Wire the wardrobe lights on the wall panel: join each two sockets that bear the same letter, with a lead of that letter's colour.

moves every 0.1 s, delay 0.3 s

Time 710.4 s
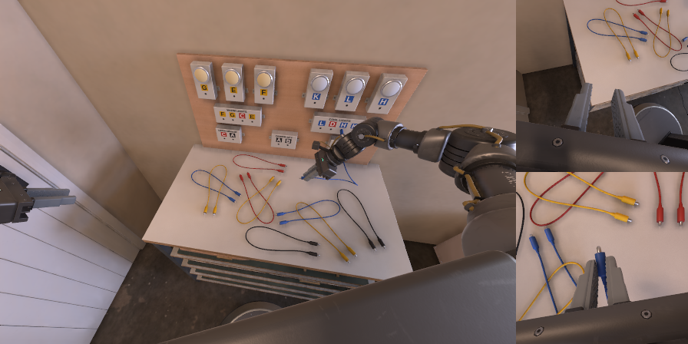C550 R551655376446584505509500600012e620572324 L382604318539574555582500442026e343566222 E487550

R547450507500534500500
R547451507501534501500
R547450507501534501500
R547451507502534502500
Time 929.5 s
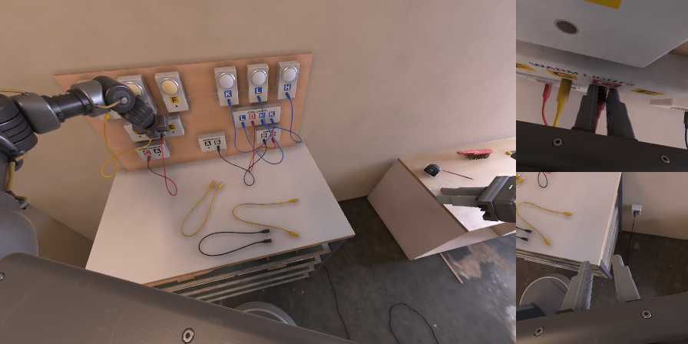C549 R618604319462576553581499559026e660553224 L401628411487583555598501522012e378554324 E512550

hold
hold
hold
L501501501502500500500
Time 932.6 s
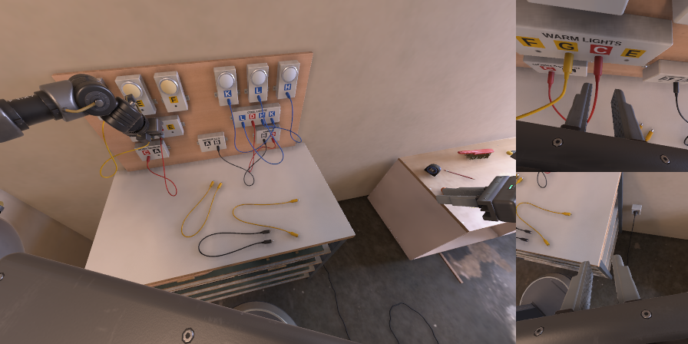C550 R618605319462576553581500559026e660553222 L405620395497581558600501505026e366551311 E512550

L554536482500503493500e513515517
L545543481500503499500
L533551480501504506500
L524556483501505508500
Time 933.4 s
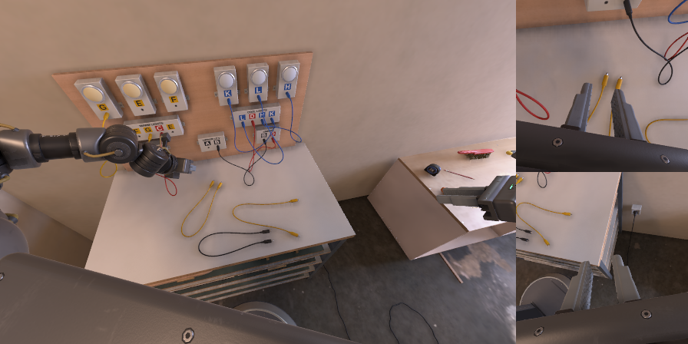C550 R618604319462576553581499559026e661553223 L437643373516580557598495479026e369562314 E512550

L512554520500503501500e529530514
L510539526e528524513
L508521526
L505506518
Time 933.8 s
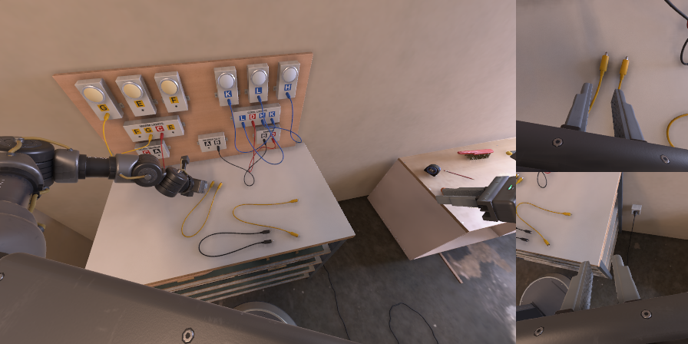C550 R618605319462576553581499559026e661553222 L443668372516582554596500473026e378576319 E512550

L502500509
hold
hold
hold
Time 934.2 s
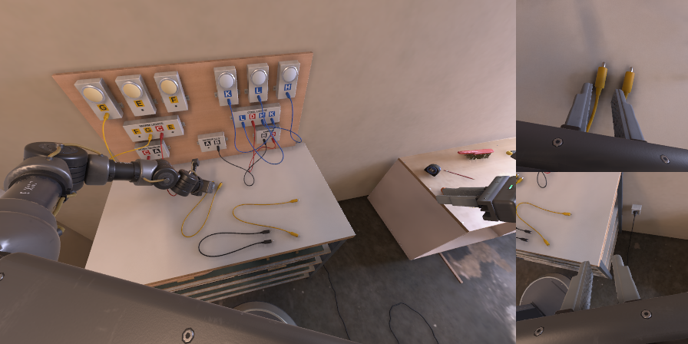C550 R618605319462576553581499559026e661553222 L446679381516582555596500472026e387582323 E512550

L500502505
L501504510501500500500
L502508512
L502511511502500499500
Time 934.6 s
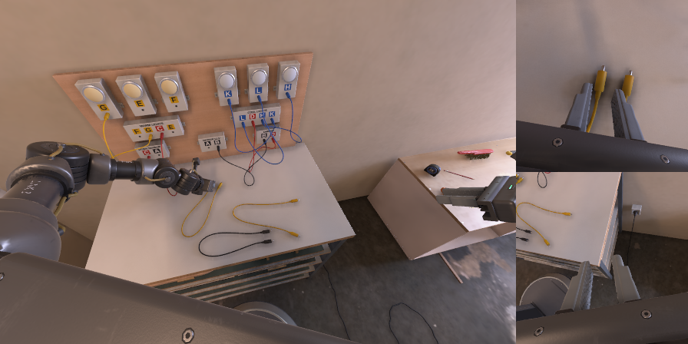C550 R618605319462576553581499559026e661553222 L446679382516582555596500472026e388582323 E512550

L502510507
L500508502
L500504500
L500502499500500500475
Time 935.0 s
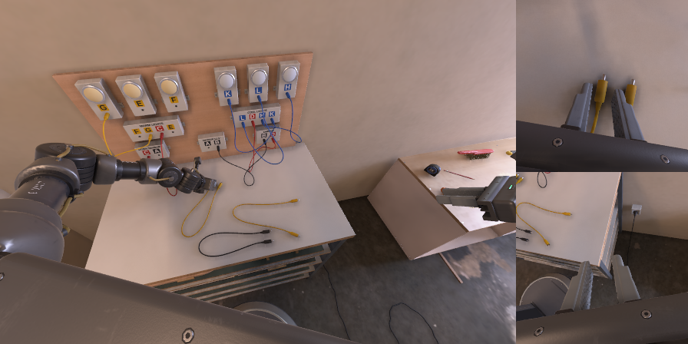C550 R618605319462576553581499559026e661553222 L447682386516581556596500472026e390585324 E512550

L500500500
hold
hold
hold
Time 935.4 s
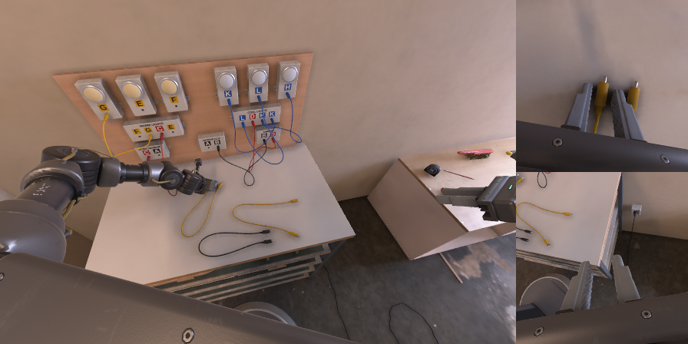C550 R618605319462576553581499559026e661553222 L447684387517581556596500472026e391586324 E512550

hold
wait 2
L498492495
L496483489
L492468476e475478492
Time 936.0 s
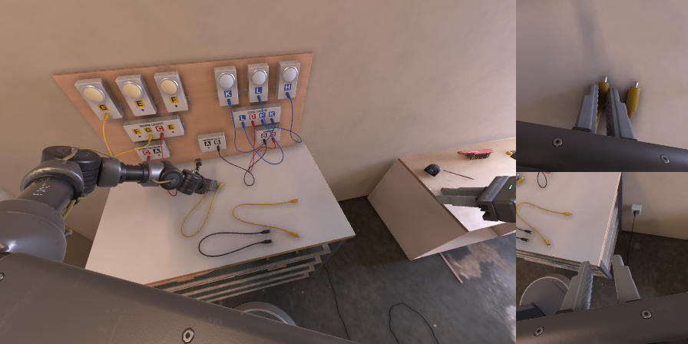C550 R618605319462576553581499559026e661553222 L447684387517581556596500472012e391586324 E512550

L488457467499500500500e467470488
L482447470497499501500e466463487
L478440480495499502500e471460488
L476436491494498502500e475457490
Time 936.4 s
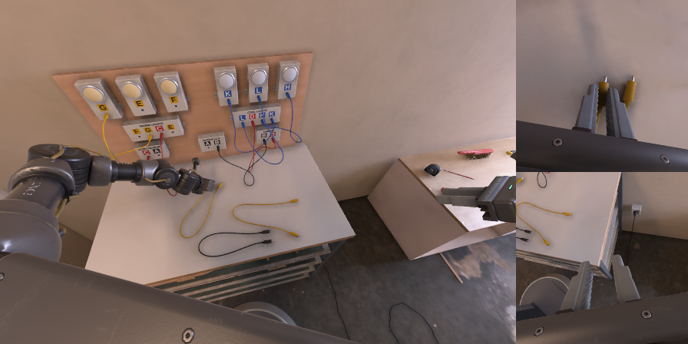C550 R618605319462576553581500559026e661553222 L445678382517581556596500472012e386582322 E512550

L474436497495497502500e478460489
L473436499497497501500e480464485
L473436502500496500500e480465483
L472439511503492500500
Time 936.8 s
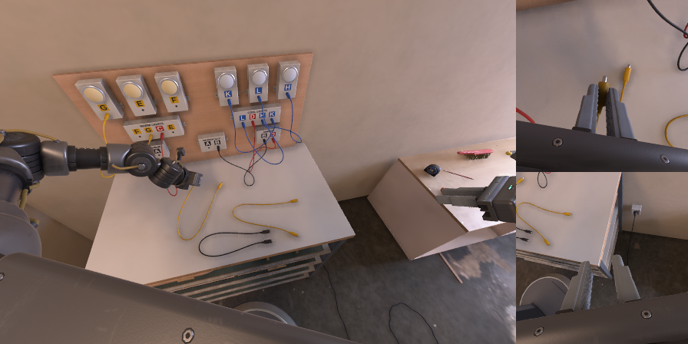C550 R618605319462576553581499559026e661553223 L438655374515584553596500473012e374567317 E512550

L471447525504488500500
L473465544503481500500
L477484559502476500500
L481503564501474500500
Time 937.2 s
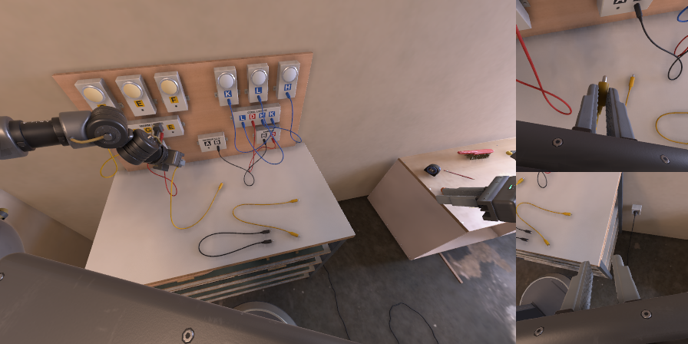C550 R618605319462576553581499559026e661553223 L427631375511584553598500479012e366554311 E512550

L484514558500476501500e539503537
L490521537500484501500
L496521515
L498515501501498500500
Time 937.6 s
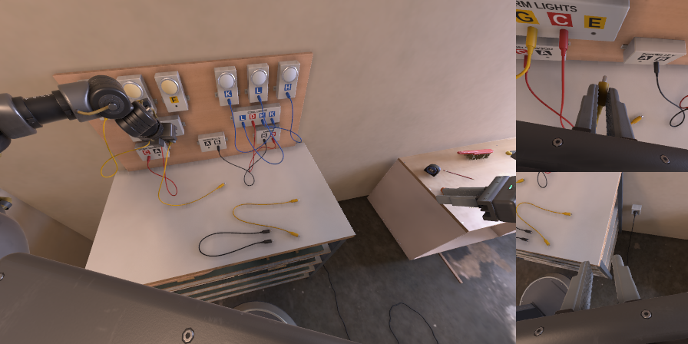C550 R618605319462576553581499559026e661553222 L418622395496582557600500508012e373551319 E512550

L499506499
hold
hold
L501501500
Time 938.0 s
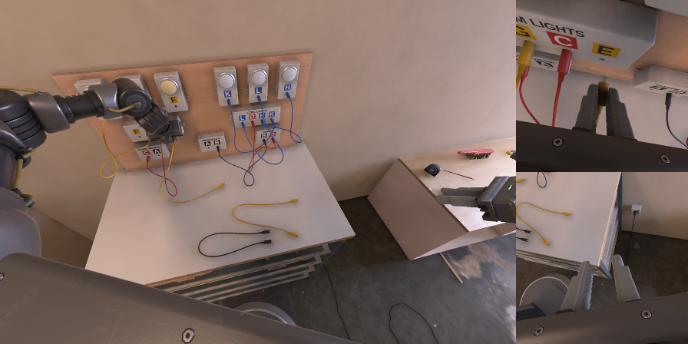C550 R618605319462576553581500559026e660553222 L415630404487582555598501522012e381554325 E512550

hold
hold
hold
L500500499
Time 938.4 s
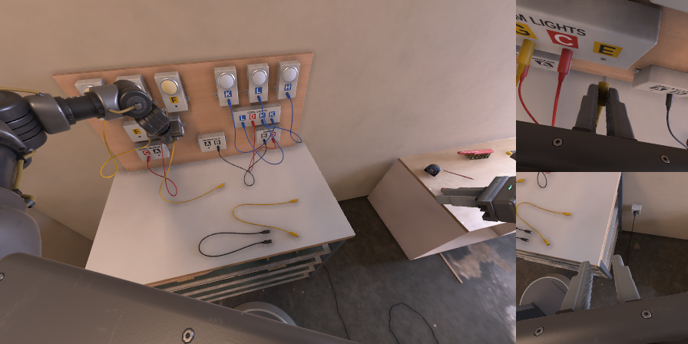C550 R618605319462576553581499559026e661553222 L415630404487582556598500522012e381554325 E512550

hold
hold
hold
hold
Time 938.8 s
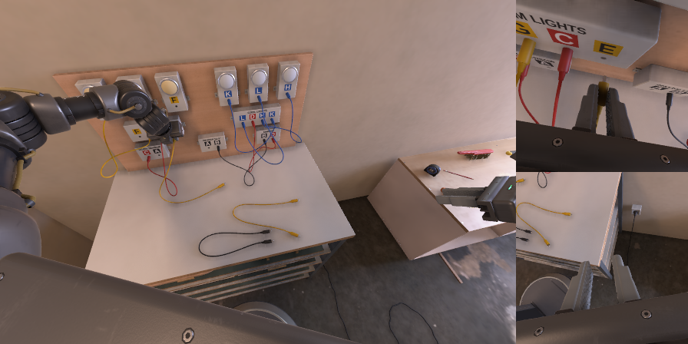C550 R618605319462576553581499559026e661553222 L415630404487582556598500522012e381554325 E512550

L499500501
L497499502
L496499503
L495498504501500500500
L495499505
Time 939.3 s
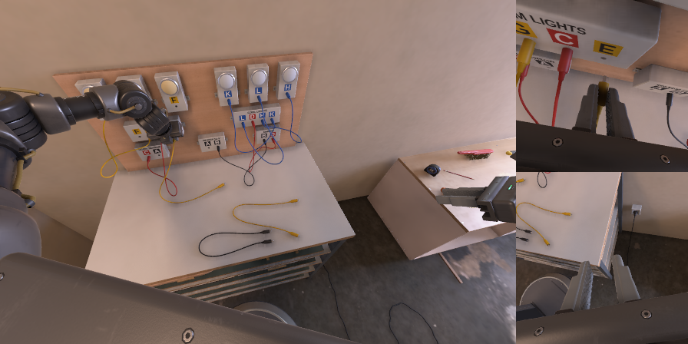C550 R618605319462576553581499559026e661553222 L415630404487582556598500522012e381554325 E512550

L496499505
L497499505
L498499506
L499500506
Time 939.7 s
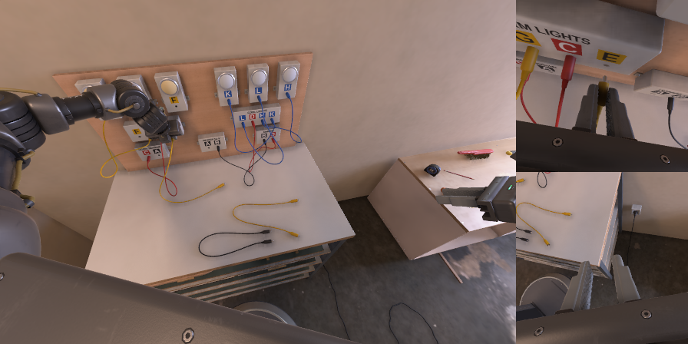C550 R618605319462576553581499559026e661553222 L413630406487582556598500522012e380554325 E512550

L499500506
L499500506
L499499506
L498499506
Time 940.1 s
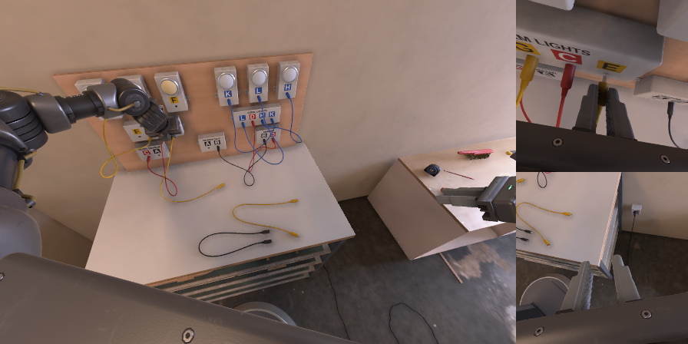C550 R618605319462576553581499559026e661553222 L412630408487582556598500522012e381554325 E512550

L498499508
L497500510
L497501511
L497501512
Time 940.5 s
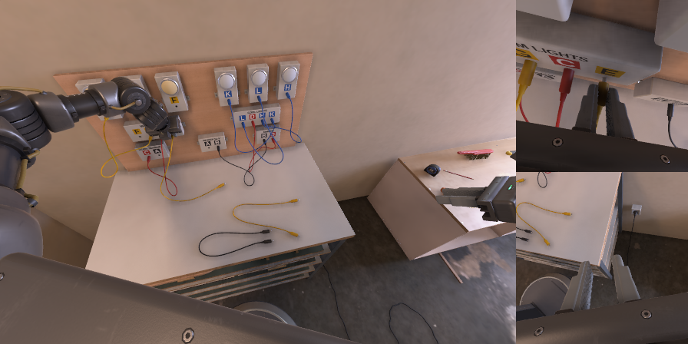C549 R618605319462576553581499559026e661553223 L412629410487582556598500522012e382554327 E512550

L496501514
L496501516
L495501517
L499502503500500500500
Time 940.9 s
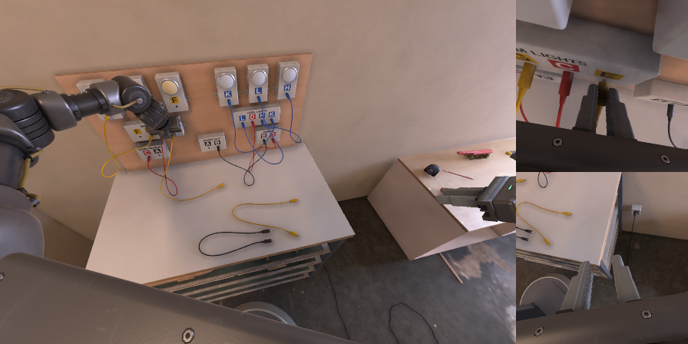C549 R618605319462575553581499559026e660553224 L412629411488583555598500521012e383555328 E512550

L499501503502500500500
hold
hold
hold
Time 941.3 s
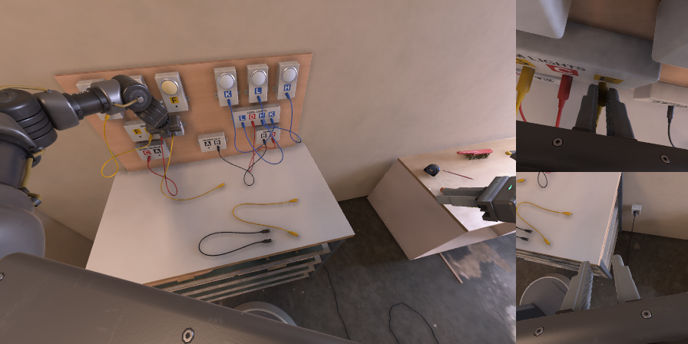C549 R618605319462576553581499559026e660553223 L411629412488583554598501521012e384555328 E512550

hold
L500500501502499500500
L501500498
L501500497
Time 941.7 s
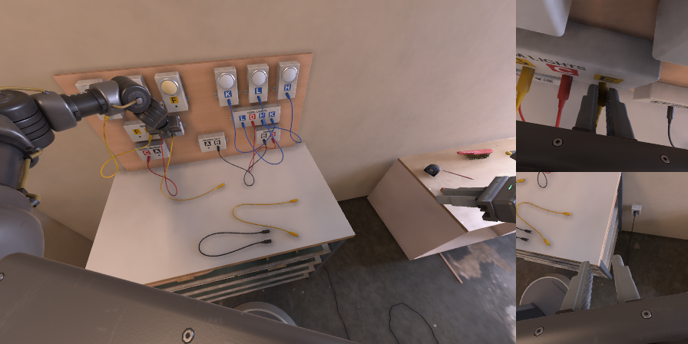C549 R618605319462576553581499559026e661553223 L411630411488582555598500521012e383555327 E512550

hold
hold
L501499499500500500500
hold
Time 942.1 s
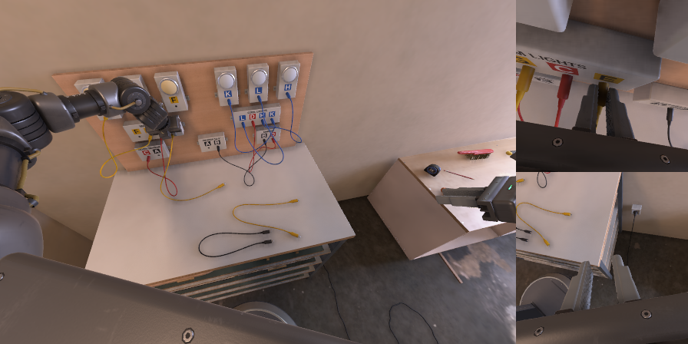C550 R618605319462576553581499559026e661553222 L412630410487581557598500522012e382555326 E512550

hold
hold
L500499499
hold
hold
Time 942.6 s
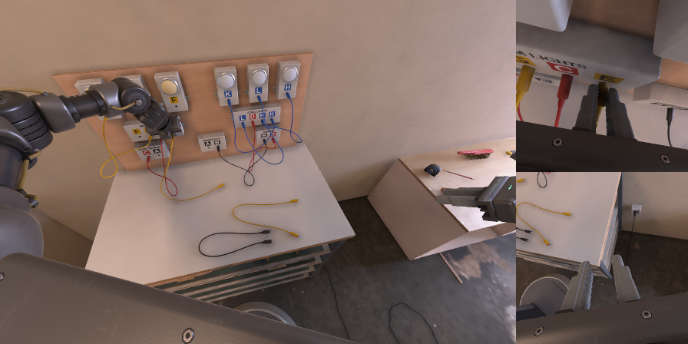C550 R618605319462576553581499559026e661553222 L412630411487581557598500522012e382555326 E512550

hold
L500499499500500500513
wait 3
L500500500
L501495496
L502487488500501500500
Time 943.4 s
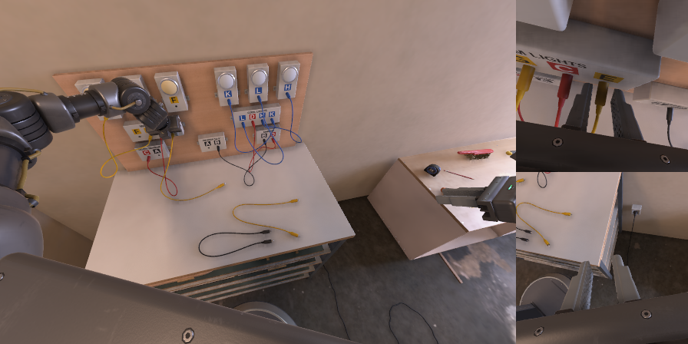C550 R618605319462576553581499559026e661553222 L412629411487581557598500522025e382555326 E512550

L506479473500507500500
L512477456500517500500
L519485446499527500500
L526499445499535500500
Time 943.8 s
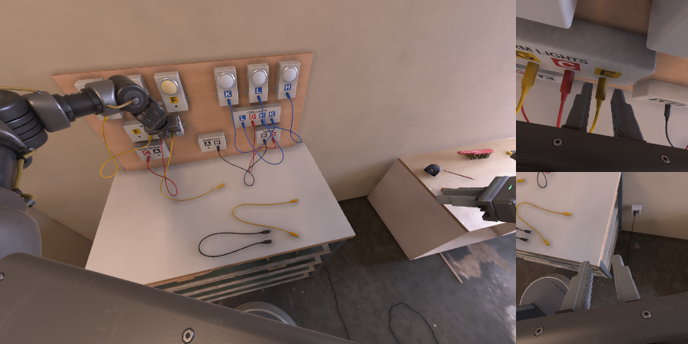C550 R618605319462576553581500559026e661553222 L412626407488581557598500521025e381554325 E512550

L533521458499535500500
L537541477499531499500e493516492
L540554491499528499500e507522506
L541558496500526500500e514525513
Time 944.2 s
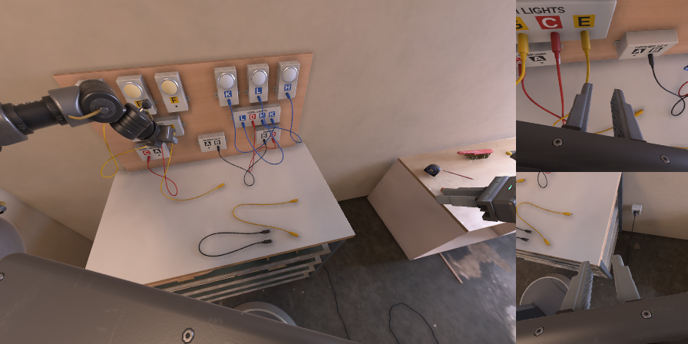C550 R618605319462576553581499559026e661553223 L421622389508582557599501484025e368552314 E512550

L540558495500526500500e519528516
L540558493500526500500e523528518
L538556494500525500500
L537556494500524500500
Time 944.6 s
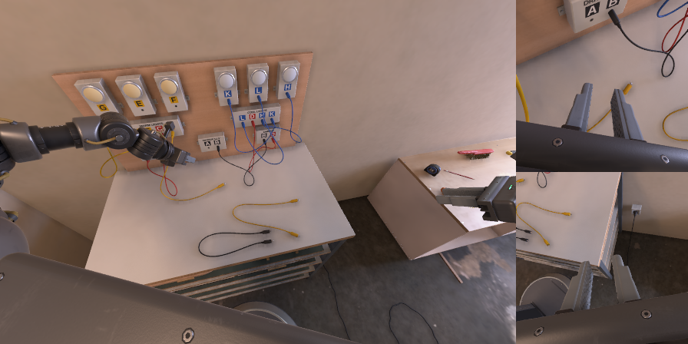C550 R618605319462576553581500559026e660553222 L438645383531582548584500446025e371562315 E512550

L531547495500520500500
L523535496500515500500
L513519498500509500500
hold
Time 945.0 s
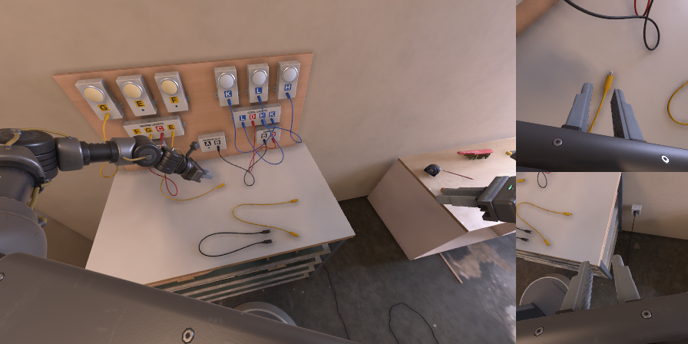C550 R618605319462576553581499559026e661553222 L450664382543582537565500424025e379571321 E512550

hold
hold
L500500500
hold
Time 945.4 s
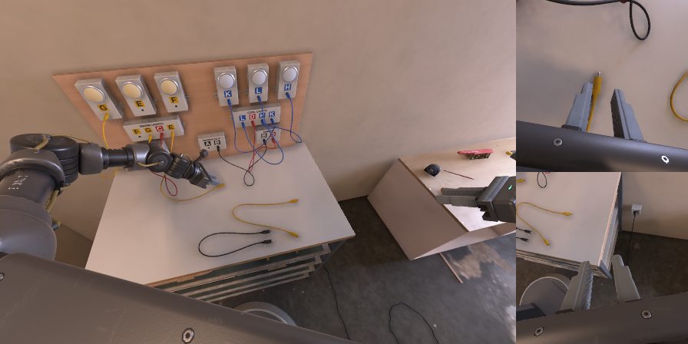C550 R618605319462576553581499559026e661553222 L455671381547582532557500418025e385577324 E512550

hold
hold
hold
L503507505500499499500
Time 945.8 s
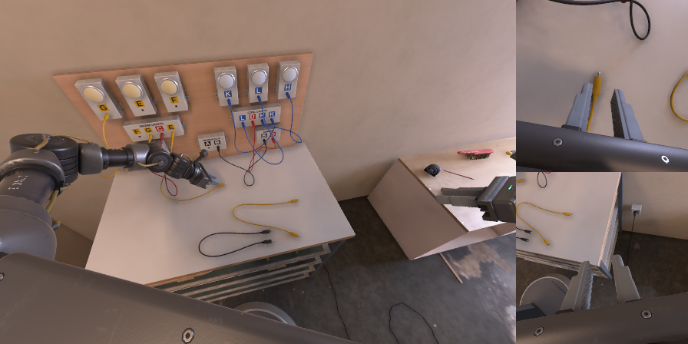C550 R618605319462576553581499559026e661553222 L455671381547582532557500418025e385577324 E512550

L506515509
L507524509501498499500
L506527507
L503524502e513514503
L501515501
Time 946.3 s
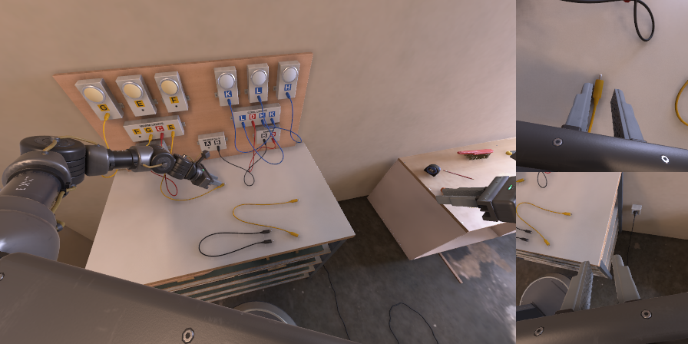C550 R618605319462576553581499559026e661553222 L457675383547582533557499418025e388579325 E512550

L500507500
L499503500500500500475
hold
hold
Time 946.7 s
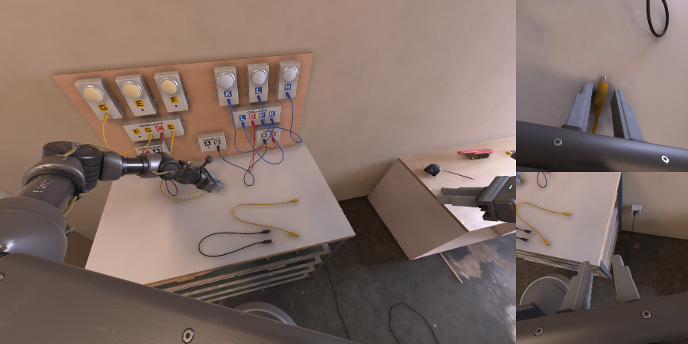C550 R618605319462576553581499559026e661553222 L458683384547581534559500419025e393584326 E512550

hold
hold
hold
hold
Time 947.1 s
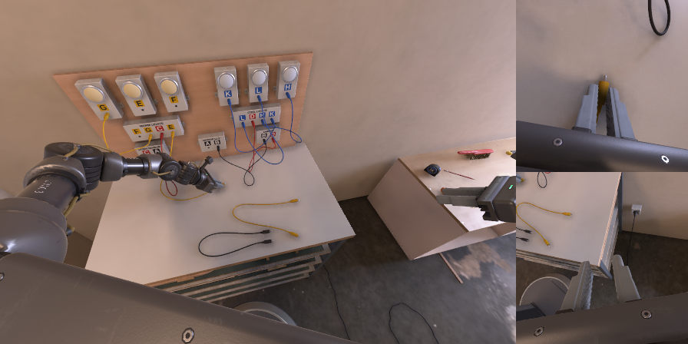C550 R618605319462576553581499559026e661553222 L458683384547581534558500419012e393585326 E512550

hold
L500494500
L500487500
L500477500
L501472499
L501475499
L500483500
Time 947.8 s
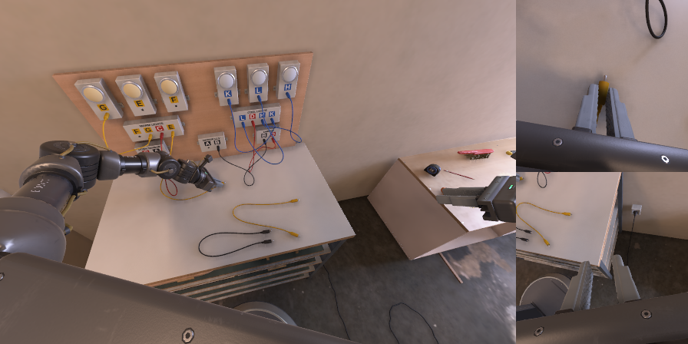C550 R618605319462576553581499559026e661553222 L457679384547581534559500419012e391582325 E512550

L500491500
hold
hold
hold
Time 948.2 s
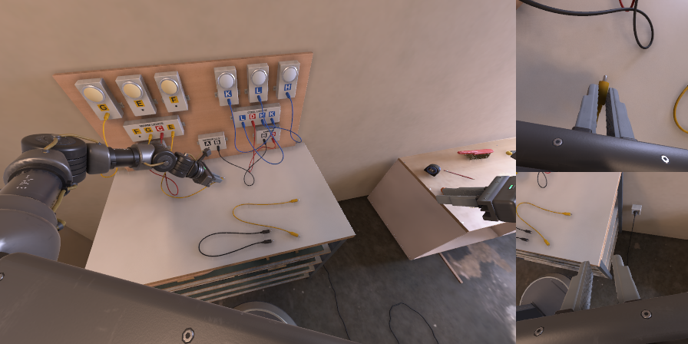C550 R618605319462576553581499559026e661553223 L458671384547581534559500419012e388578325 E512550

hold
hold
L499495491500499500500
L497487483499497501500
L484470482499492502500e476479489
